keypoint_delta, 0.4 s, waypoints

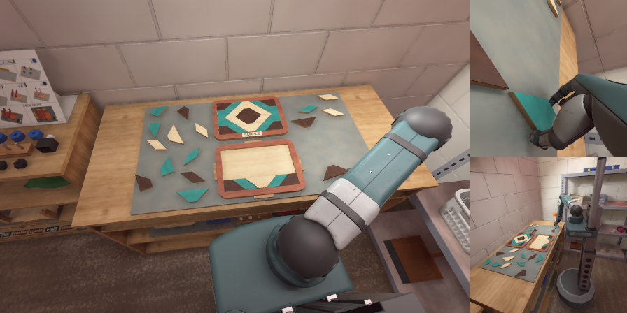R 612 879 475, 34 93 -15, 39 1 92, 32, tips 15 16 124, 15 82 126, 6 45 63. Base. Head -13 57. Camera 906, 0 84 54, 100 0 0

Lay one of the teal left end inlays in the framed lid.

R477505497555480517530480493t500508499i501490499m500500500 B500500500
